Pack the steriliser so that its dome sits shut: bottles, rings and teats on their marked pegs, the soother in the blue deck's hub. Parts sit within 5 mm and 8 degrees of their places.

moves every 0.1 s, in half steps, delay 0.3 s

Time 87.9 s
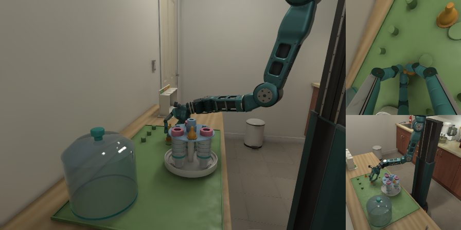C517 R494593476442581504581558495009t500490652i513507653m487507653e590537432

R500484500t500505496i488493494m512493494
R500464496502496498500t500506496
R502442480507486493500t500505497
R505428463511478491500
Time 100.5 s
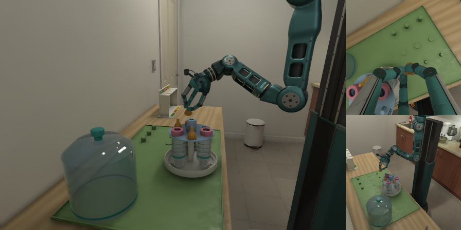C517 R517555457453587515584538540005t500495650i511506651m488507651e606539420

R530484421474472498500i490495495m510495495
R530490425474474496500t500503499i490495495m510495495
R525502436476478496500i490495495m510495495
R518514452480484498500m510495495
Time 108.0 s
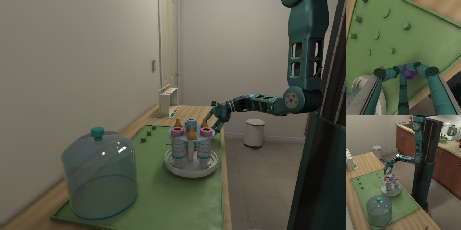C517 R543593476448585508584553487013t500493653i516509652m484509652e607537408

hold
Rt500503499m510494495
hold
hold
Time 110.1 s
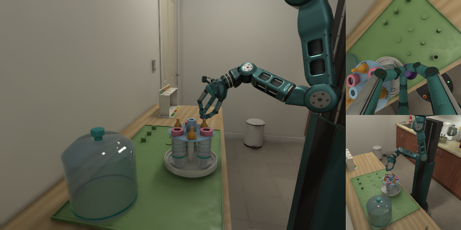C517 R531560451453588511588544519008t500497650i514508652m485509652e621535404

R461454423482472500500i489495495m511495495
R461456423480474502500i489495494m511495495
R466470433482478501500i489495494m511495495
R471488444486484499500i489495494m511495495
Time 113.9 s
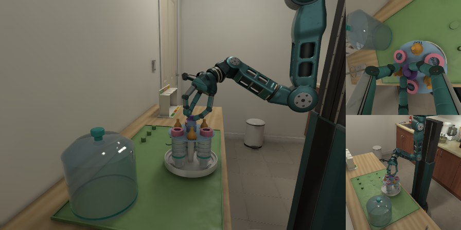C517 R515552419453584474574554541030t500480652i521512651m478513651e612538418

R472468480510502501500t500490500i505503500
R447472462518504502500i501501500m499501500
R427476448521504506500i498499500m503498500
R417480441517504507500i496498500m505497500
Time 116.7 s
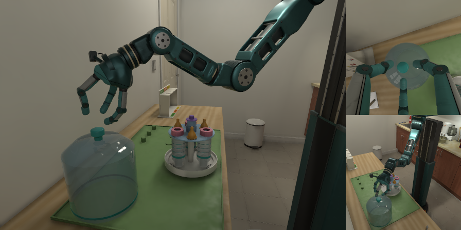C517 R451538374458591503578534552050t500467652i529517653m471517652e547515402

R496532494498500480500t500505500i495497500m504498500
R498530498499500488500m504498500
R500524500t500505500i495497500m504498500
R500514500t500505500i495497500m504498500
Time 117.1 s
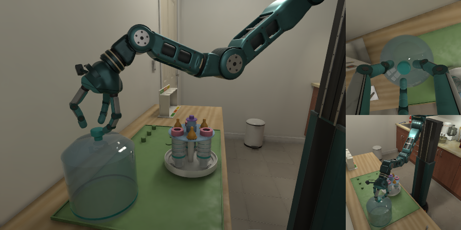C517 R449545372476597502583520552047t500468652i527516653m472516652e540507401

R500508500t500505500i495497500m504498500
R500502500t500505500i495497500m504498500
Rt500499500i500500499m504498500
Rt500503499i495497498m503498499
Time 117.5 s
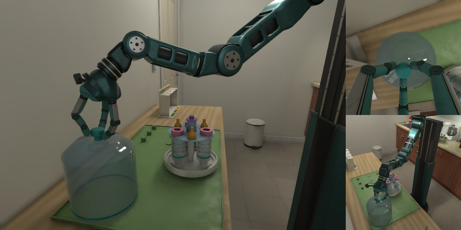C517 R449549372479598501584517552035t500475652i522513653m477513652e538505401

Rt500509496i488493494m510494495
Rt500512495i485491493m513492493
R500494500
R500482500
R500472500
R500470500t500512495i484490492m514492493
R500476500t500514494i482489491m516491492
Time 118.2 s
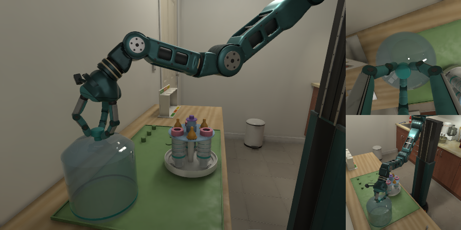C517 R449549372480598501584517552030t500477652i520512652m480512652e538505401

R500484500t500515494i481488490m517490491
R500490500
hold
hold
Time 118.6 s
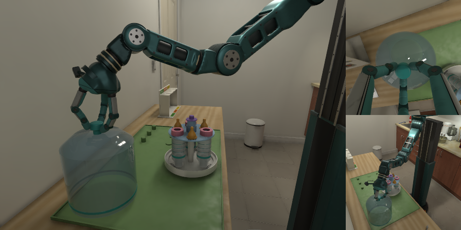C517 R449544372479598501584517552030t500477652i520511652m480512652e537504401

hold
B497500500
B486500500
B472500500
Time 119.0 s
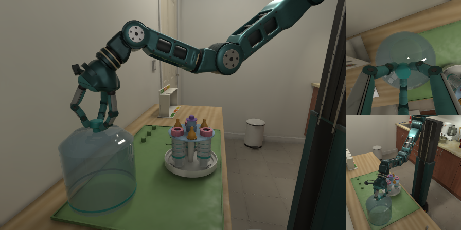C517 R449543372479598501584517552029t500477652i520511652m480512652e537504400

B459500500
B449500500
B443500500
B440500500
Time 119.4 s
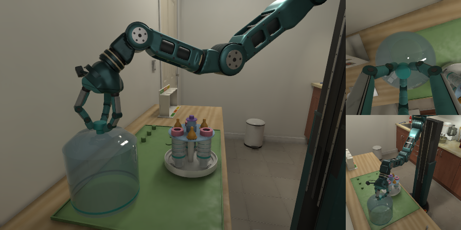C517 R453544371480598501584516552029t500477652i520511652m480512652e543504400

B443500500
B449500500
B459500500
Ri482488490m517489491 B471500500
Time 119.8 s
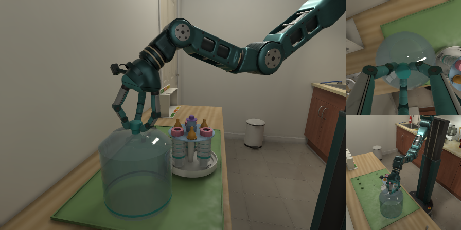C517 R479543367479598501584517552029t500477652i520511652m480512652e567504396

Ri482488490 B485500500
Ri482488490
Rt500515493i482488490
Ri482488490
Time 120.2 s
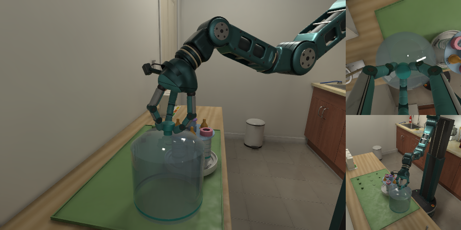C517 R499543364479598501584517552029t500477652i520511652m480512652e587504393

Ri482488490
Ri482488490
Ri482488490
Ri482488490
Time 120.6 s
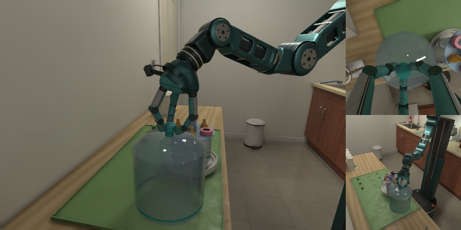C517 R497544365480598501584517552029t500477652i520511652m480512652e586504393

Ri482488490
Ri482487490
Ri482487490
R502486500i482487490
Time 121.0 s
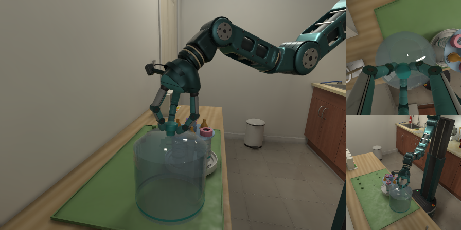C517 R499543364479598501584517552029t500477652i520511652m480512652e586504393

R504468500i482487490
R502444502500502500500i482487490
R502424504i482487490
R503408508500502500500i482487490
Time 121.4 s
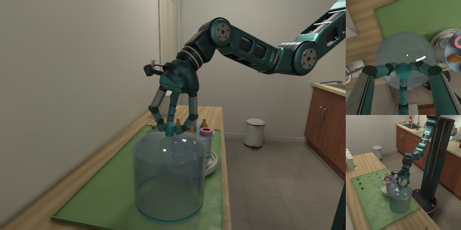C517 R498543364480598501584517552029t500477652i520511652m480512652e586504393

R505398514500504500500i482487490
R508396523500504498500i482487490
R513400535500504498500i482487490
R518408549500506498500i482487490
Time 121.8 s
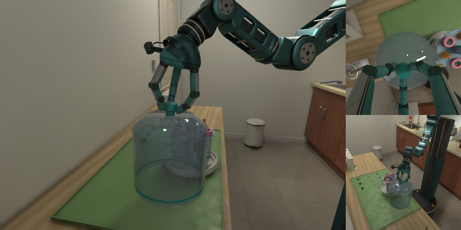C517 R499527365479598501584517551029t500477652i520511652m480512652e583500392

R521418562500506498500i482487490
R524434576500506498500i482487490
R529452588500506498500i482487490
R532470596502506498500i482487490m517489490
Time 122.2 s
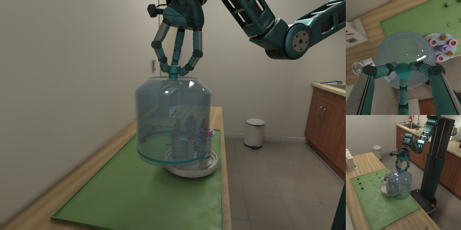C517 R501506372480598502586517548029t500477652i520511652m480512652e579493394

R534484597502504498500i482487490m517489490
R534492599500504498500i482487490
R534494599500504498500i482487491m517489491
R530498590i482487490m517489491
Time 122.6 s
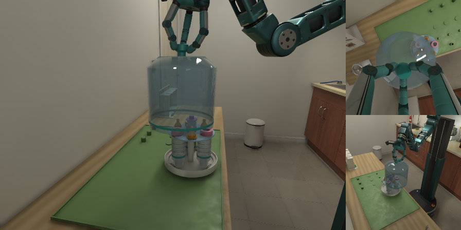C517 R507495391481598503589516544029t500477652i520511652m480512652e576492403

R524502574500502500500i482487490m517489491
R518506551i482487490m517489491
R512508527502502498500i482487490m517489491
R505506510i482487490m517489491
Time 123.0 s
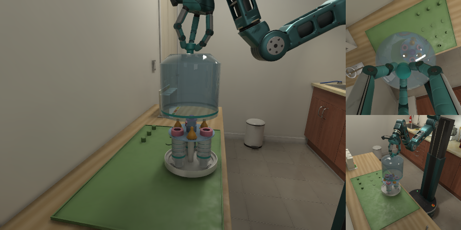C517 R515494412481598503590516542029t500477652i520511652m480512652e577495416

Ri482486490m517489491
R500498500i483486490m517489491
Ri483486490m517489491
Ri483486490m517489491
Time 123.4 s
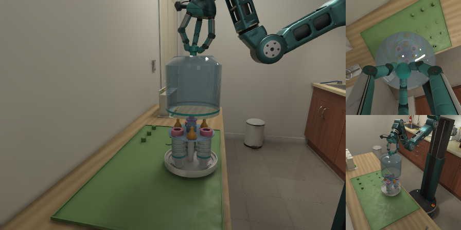C517 R518496419482598504590515541029t500477652i520511652m480512652e579497421

Ri483486490m517489491
Ri483486490m517489491
Ri483486490m517489491
Ri483486490m517489491
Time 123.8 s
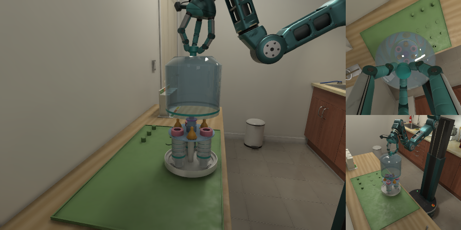C517 R518496419482598504590515541029t500477652i520511652m480512652e579497421

R500510500500500502500i483486490m517489491
R502526502i483486490m517489491
R502548504500500502500i483486490m517489491
R502568502i483486490m517489491
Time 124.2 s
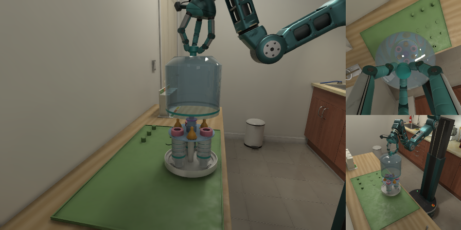C517 R517496419482598504590515541029t500477652i520511652m480512652e579498421

R502580500i483486490m517489491
R500582498i483486490m517489491
R500584498i483486490m517489491
R502584500i483486490m517489491
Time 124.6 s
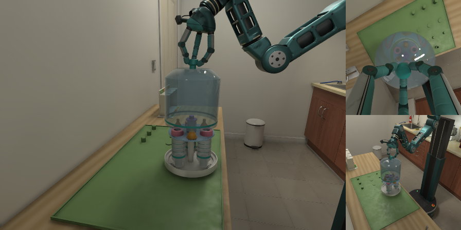C517 R518510420481598504590516541029t500477652i520511652m480512652e586508421

R502578500i483486490m517489491
R500572502i483486490m517489491
R500558500i483486490m517489491
R502540500i483486490m517489491
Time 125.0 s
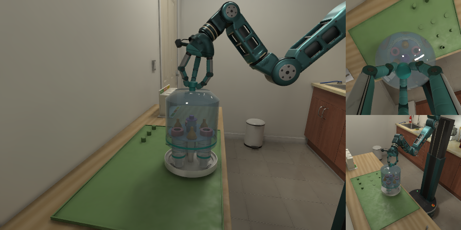C517 R518527420481598504590516541029t500477652i520511652m480512652e593515420

R502522500i483486490m517489491
R500512500i483486490m517489491
R500504500i483485490m517489491
Ri483485490m517489491
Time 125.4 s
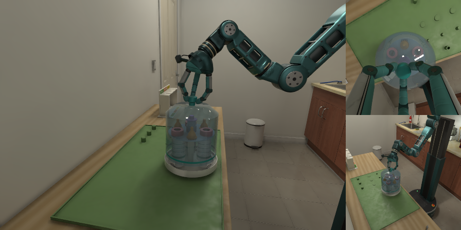C517 R518538420481598504590516541029t500477652i520511652m480512652e599520419

Ri483485490m517489491
Ri483485490m517489491
Ri483485490m517489491
R502504500i483485490m517489491
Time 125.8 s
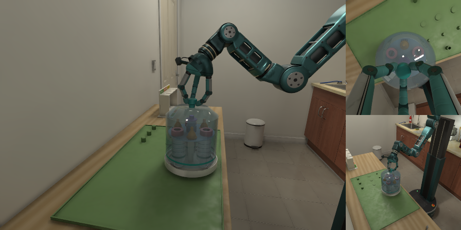C517 R517540420481598504590516541029t500477652i520511652m480512652e600521419

R504512502i483485490m517489491
R504516502i483485490m517489491
R502514502i483485490m517489491
R502510500i483485490m517489491
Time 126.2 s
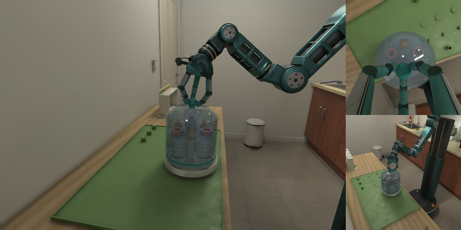C517 R518541420481598504590516541029t500477652i520511652m480512652e600521419

R500506500i483485490m517489491
Ri483485490m517489491
Ri483485490m517489491
Ri483485490m517489491
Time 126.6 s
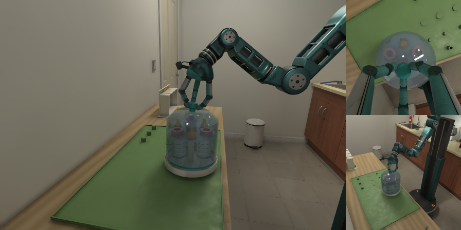C517 R518544420481598504590516541029t500477652i520511652m480512652e602523419

Ri483485490m517489491
Rt501514494i483487491m516490492
R502502500t500507497i492493496m508495496
Rt500499500i500500501m500500501
Ri501500500m499501500
Rt500499500i501501500m499501500
Rt500499499i502501499m498501499
R500502502t500498500i503502500m497502500
Rt500495500i506503500m495503500
R500500500t500494500
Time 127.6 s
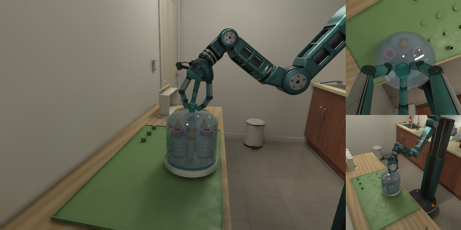C517 R518544420481598504590516541034t500474652i521512653m478513652e602523419

Rt500496500
Rt500499500
R500490500
R500474500
